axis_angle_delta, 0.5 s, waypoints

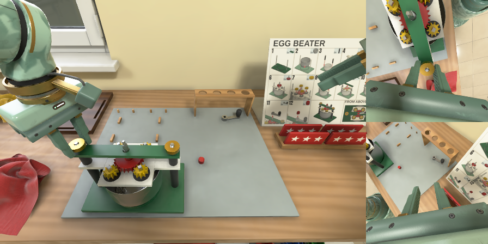R 540 -318 1093, 30 53 -79, 87 -50 0, 32. L 417 213 1017, 1 1 -100, -88 48 0, 28. Base. Head 0 42. Camera 193 1 1279, 74 0 -67, 0 -100 0

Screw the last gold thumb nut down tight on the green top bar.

right position: 0.0 -0.1 0.0
left position: 0.1 -0.3 0.1; rotation: 0.00 0.00 -1.00 61.4; gripper: 1.8
base: 0.0 0.0 0.0
